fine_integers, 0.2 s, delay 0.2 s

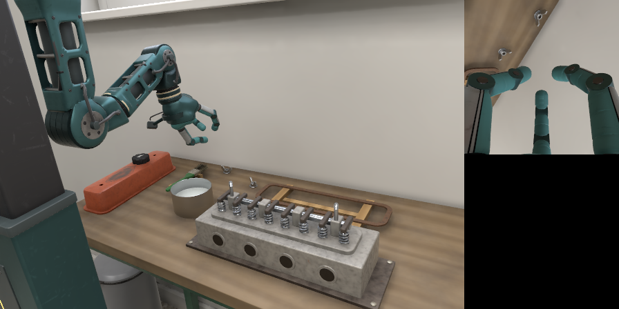R 415 -36 187, 70 -13 -71, 71 2 70, 31, tips 0 -24 152, 21 12 152, -21 12 152. Base. Camera -377 -603 498, 79 49 -37, 49 -87 -10
41512,-3567,18685,17545,16900,5867,3143,0,-2394,15222,2083,1203,15227,-2084,1203,15227,0,0,0

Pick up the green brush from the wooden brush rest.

41235,-171,14663,23089,12020,4696,3210,0,-2392,15227,2069,1194,15297,-2069,1194,15297,0,0,-5
